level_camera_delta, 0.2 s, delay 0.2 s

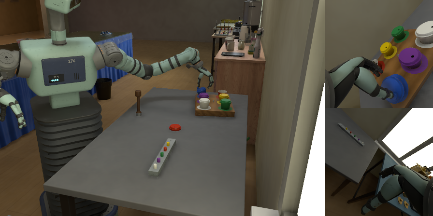R -477 361 840, 0 100 0, 88 0 -47, 81, tips 13 -10 103, 18 89 104, 3 90 105. L 255 473 1641, -2 100 1, -96 -3 29, 46, tips 13 -1 105, 20 -60 106, 6 -60 105. Base. Camera 575, 0 35 94, 100 0 0

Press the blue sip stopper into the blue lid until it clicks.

R502500501500500500500t500500500i500500500m500500500 L501514501499500497483t503473498i500500500 B500500500
